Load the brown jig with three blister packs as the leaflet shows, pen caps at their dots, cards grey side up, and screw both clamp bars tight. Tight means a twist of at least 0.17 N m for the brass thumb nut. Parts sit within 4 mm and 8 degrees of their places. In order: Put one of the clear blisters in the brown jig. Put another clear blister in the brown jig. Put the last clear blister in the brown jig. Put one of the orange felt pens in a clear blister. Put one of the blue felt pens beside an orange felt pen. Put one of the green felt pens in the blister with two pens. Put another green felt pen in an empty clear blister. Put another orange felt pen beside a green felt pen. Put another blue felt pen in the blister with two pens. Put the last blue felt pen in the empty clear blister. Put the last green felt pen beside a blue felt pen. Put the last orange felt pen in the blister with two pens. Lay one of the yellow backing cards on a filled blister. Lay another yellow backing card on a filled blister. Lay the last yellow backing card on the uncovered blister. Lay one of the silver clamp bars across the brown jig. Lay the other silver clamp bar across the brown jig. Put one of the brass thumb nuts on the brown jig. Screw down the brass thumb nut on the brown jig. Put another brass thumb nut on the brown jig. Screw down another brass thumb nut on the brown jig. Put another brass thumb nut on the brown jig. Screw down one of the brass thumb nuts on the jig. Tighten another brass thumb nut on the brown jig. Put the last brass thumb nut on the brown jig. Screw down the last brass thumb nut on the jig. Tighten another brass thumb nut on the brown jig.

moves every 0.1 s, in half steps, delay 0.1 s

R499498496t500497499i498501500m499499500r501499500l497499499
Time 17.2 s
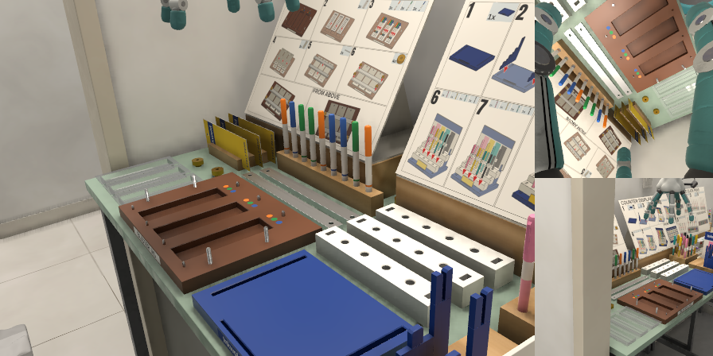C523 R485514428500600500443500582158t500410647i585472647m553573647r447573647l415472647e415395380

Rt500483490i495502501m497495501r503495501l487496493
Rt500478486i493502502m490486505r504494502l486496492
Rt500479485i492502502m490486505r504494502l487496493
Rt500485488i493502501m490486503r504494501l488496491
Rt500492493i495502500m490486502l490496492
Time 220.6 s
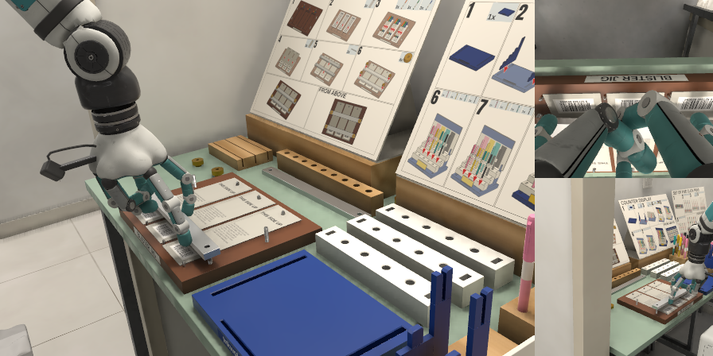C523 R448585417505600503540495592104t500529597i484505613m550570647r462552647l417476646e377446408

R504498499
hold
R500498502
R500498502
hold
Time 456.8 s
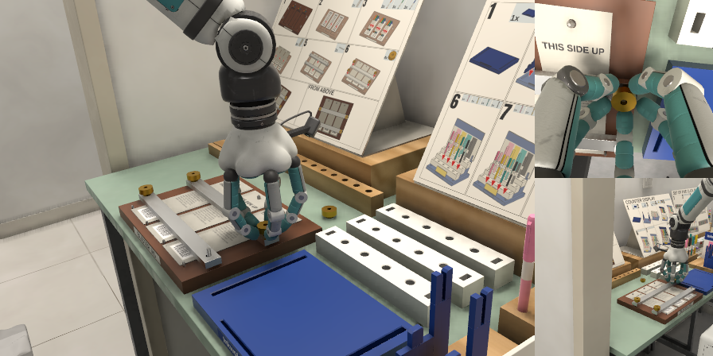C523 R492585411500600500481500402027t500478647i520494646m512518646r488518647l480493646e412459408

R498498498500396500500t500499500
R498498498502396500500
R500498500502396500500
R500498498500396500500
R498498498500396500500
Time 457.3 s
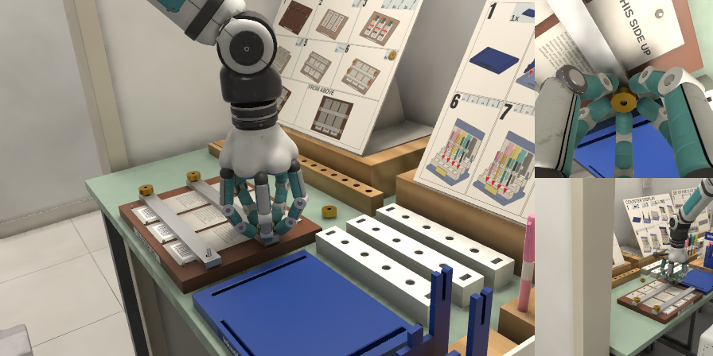C523 R492585411500600501570501429028t500478647i521493646m513518646r487518646l480493646e412459408

R498498500500396500500
R498498500500394500500
R498498498500392500500
R500500498500392500500
R500498500500392500500
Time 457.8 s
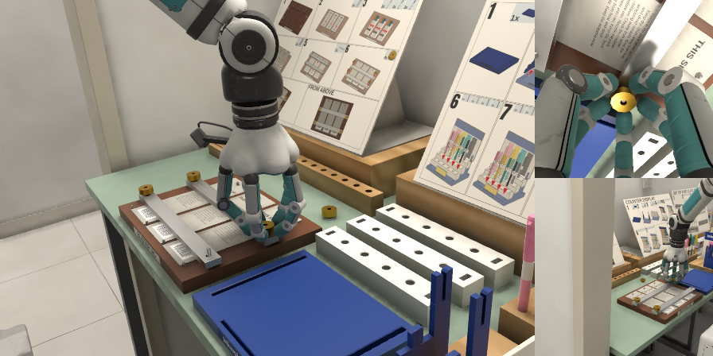C523 R492585411499600501598501519029t500478647i521493646m513518646r487518646l479493646e412460408

R498498500500392500500
R498498500500392500500
R498498500500390500500
R500498500500390500500
R500498498500392500500
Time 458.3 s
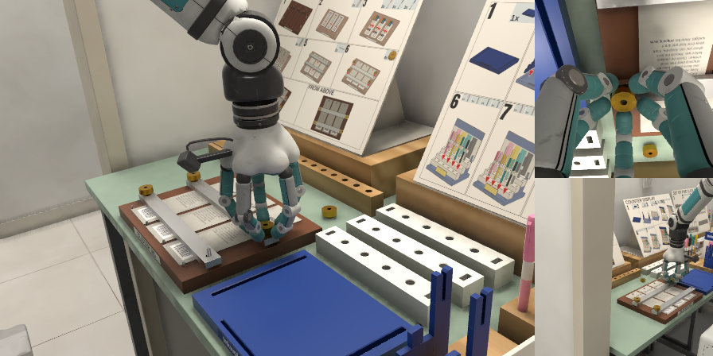C523 R492585411499600499536501593029t500478647i521493646m513518646r487518646l479493646e412460408

R498498498500394500500
R498498498500396500500
R498498498502396500500
R498500498502396500500
R498498500500396500500
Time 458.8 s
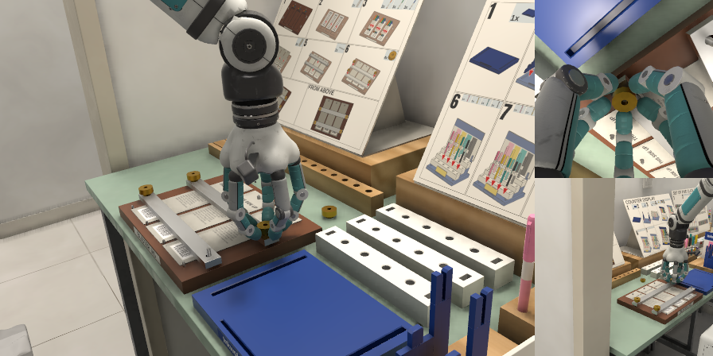C523 R492585411500600499442500581029t500478647i521493646m513518646r487518646l479493646e412460408

R498498500500396500500
R498498500500416500500
R498498498500456500500
hold
hold
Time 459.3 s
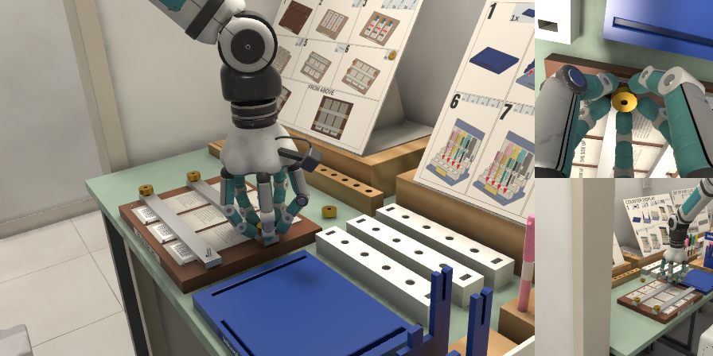C523 R492585411500600499402500518029t500478647i521493646m513518646r487518646l479493646e412459408

Rt500501500r500499500l501500500
R500498498500504498500t500505500i496501500m498497500r502496500l504502500
R500498498500508498500r503496500
R498498500500516500500t500505500r503496500l504502500
R498500500500548500500t500505500i496502500m498497500r503496500l500499500
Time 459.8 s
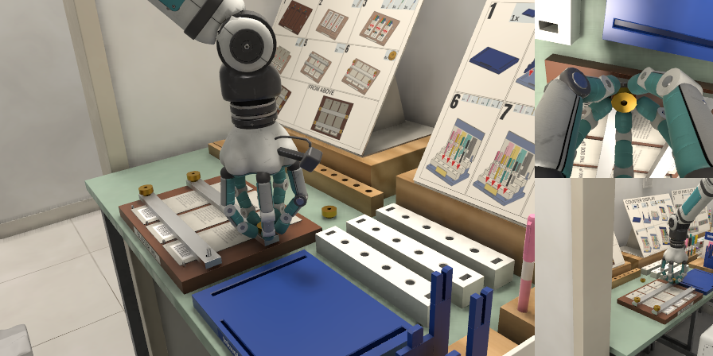C523 R492585411501600499402501520023t500481647i518494646m512516646r488516647l481494647e412459408

R498500498500584500500t500502499i498501499m499499499r501498499l502501499
R498500498500600500500t500505497i494503496m495495496r503494496l507502496
R498500500500604500500t500508495i490504494m493492494r506490493l512504494
R498498500500604500500t500509495i489504494m492491494r507489493l512504494
R498498500500604500500
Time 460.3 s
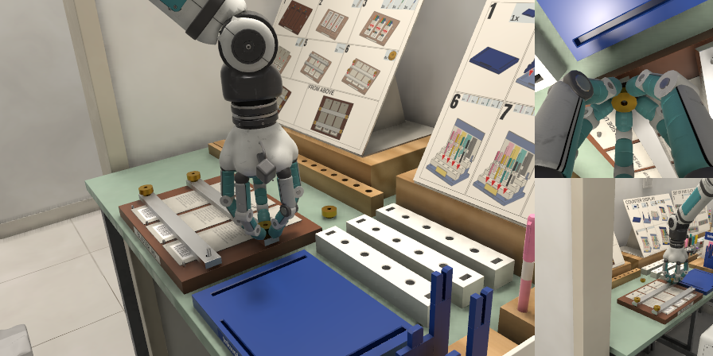C523 R492586411500600499439501580020t500483647i517494646m512515646r490514646l483494646e412460408

R498498500500606500500r507490494
R498498500500606500500
R500498500500608500500
R500498500500610500500
R500498500500610500500
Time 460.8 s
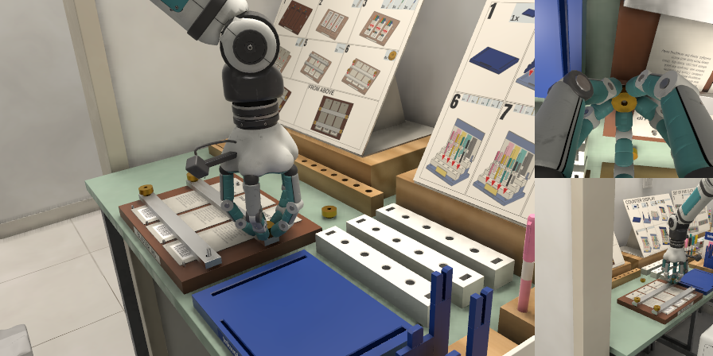C523 R492586411499600499533501594019t500483646i517494646m511514646r490514646l484494646e412460408

R500498500500608498500
R500498500500608498500
R500496500500608500500
R500498500500610500500
R500498500500608498500
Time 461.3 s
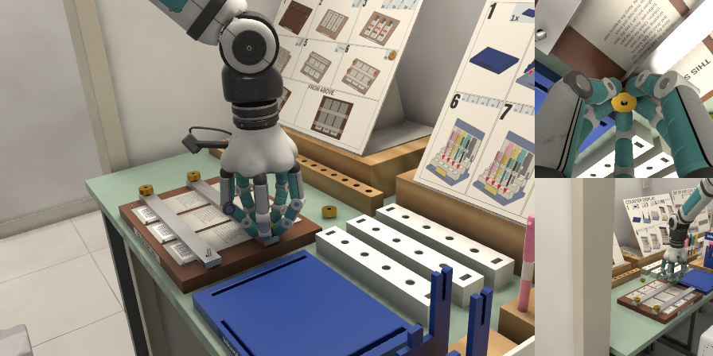C523 R492586411499600500597501523019t500483646i516494646m511514646r490514646l484494646e412460408

R500496500500606498500r506491494l510505494
R500496500502606500500
R500498500502604500500
R500496498500604498500
R500496498500604498500
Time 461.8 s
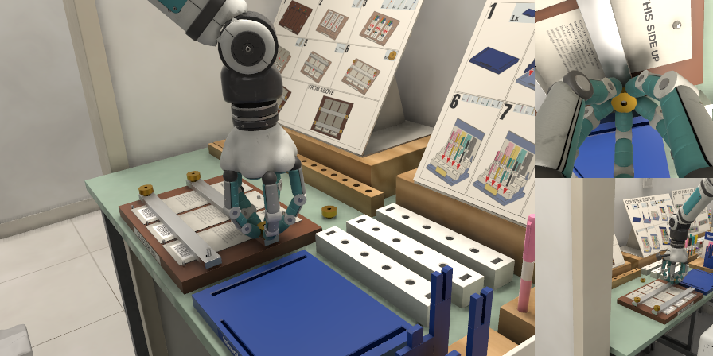C523 R492586411499600501572501431019t500483646i516495646m511514646r490514646l483494646e412460408

R500496498500604500500
R500496498500604500500
R500498498500604500500
R500496498500604500500
R500496498500604500500
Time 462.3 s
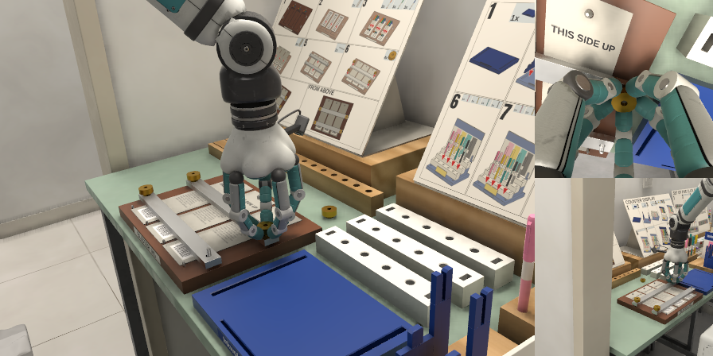C523 R492586411500600501494501400019t500483646i516495646m511514646r490514646l483494646e412459408

R498496498498604498500
R498496498498604498500
R498496498500604500500i490503495m492493495r507490494l510506495
R498496498500582500500
R498496498500540500500
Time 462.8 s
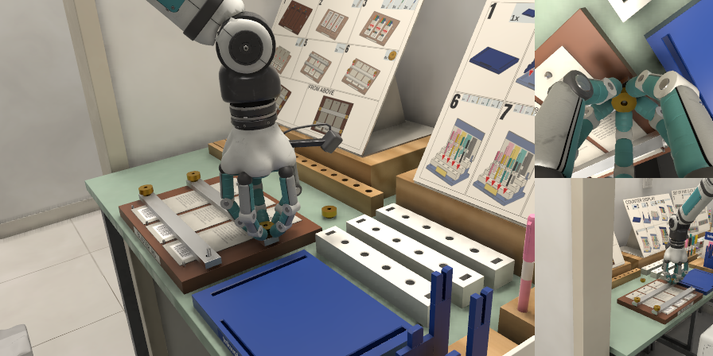C523 R492586411501600500414501448019t500483646i516495646m511515646r490514646l483494646e412459408

R498496500500510500500
hold
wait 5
Rt500504498i495502497m496496497r503494497l505502497
R498496500500498500500t500499500i499500500m500499500r500499500l501500500
R498496500500494500500i501500500m500501500r500501500l499500500
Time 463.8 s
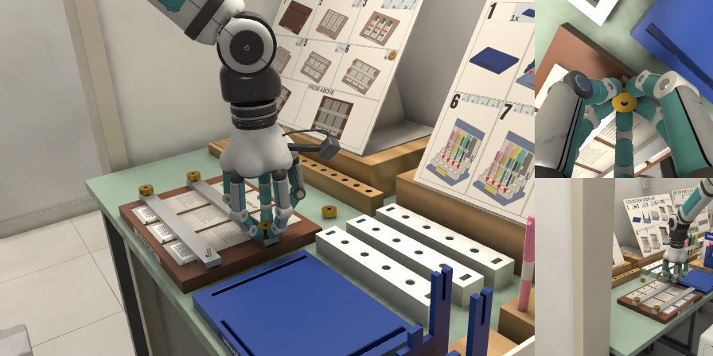C523 R492586411501600499404501473020t500483646i516494646m511515646r490515646l483495647e412459408

R498496498500484500500m500501500r500501500l499500500
R498498498500450500500t500499499i501500499r499501499
R498498498500416500500i501499499m501501499l499500499
R498498500500400500500t500497500i502498500m501502500r498502500l498500500
R500498500502396500500t500498500m501501500r499502500l498500500
